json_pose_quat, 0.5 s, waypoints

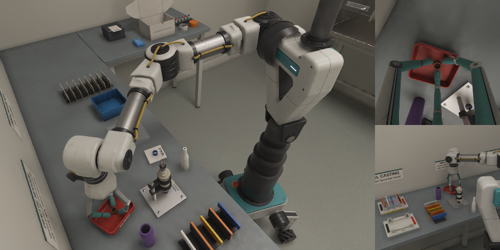R 664 138 16, 0 0 -100, -84 -55 0, 27, tips 0 -20 199, 17 10 199, -17 10 199. Camera 529 512 732, -19 -68 -71, -96 26 1
{"arm": {"position": [0.664, 0.138, 0.016], "rotation": [0.000, 0.879, -0.476, 0.001], "gripper": 0.027, "thumb": [0.000, -0.020, 0.199], "index": [0.017, 0.010, 0.199], "middle": [-0.017, 0.010, 0.199]}}

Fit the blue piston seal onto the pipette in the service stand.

{"arm": {"position": [0.654, 0.127, 0.057], "rotation": [0.000, 0.887, -0.462, 0.001], "gripper": 0.038, "thumb": [0.000, -0.025, 0.199], "index": [0.022, 0.013, 0.199], "middle": [-0.021, 0.012, 0.199]}}
